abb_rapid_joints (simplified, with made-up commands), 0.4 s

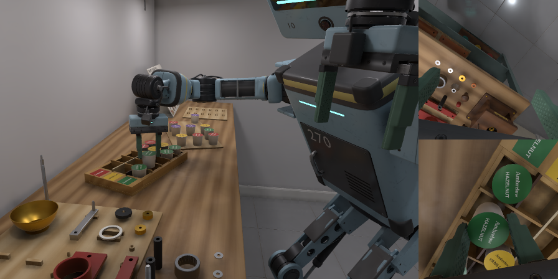R joints 110 43 -73 89 -99 99 -47, 573 -268 82, 0 -1 -100, 100 3 0, 44. L joints 18 127 42 114 132 -94 44, 385 310 327, 0 0 -100, 0 100 0, 110. Torso joints 339. Base. Camera 693 600 421, -33 -89 -31, -94 33 5
T_ROB_R: MoveAbsJ [110.5,43.1,-73.4,89.3,-98.6,99.0,-47.3], v10, fine, tool0;
T_ROB_R: g_MoveTo 44.5;
T_ROB_L: MoveAbsJ [17.6,126.9,41.7,114.2,132.0,-93.8,43.9], v10, fine, tool0;
T_ROB_L: g_MoveTo 110.0;
Set_torso [339.4];
Set_base [0.0,0.0,0.0];

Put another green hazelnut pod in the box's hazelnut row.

T_ROB_R: MoveAbsJ [107.9,43.1,-74.3,89.3,-100.4,96.2,-47.4], v80, fine, tool0;
T_ROB_R: g_MoveTo 41.6;
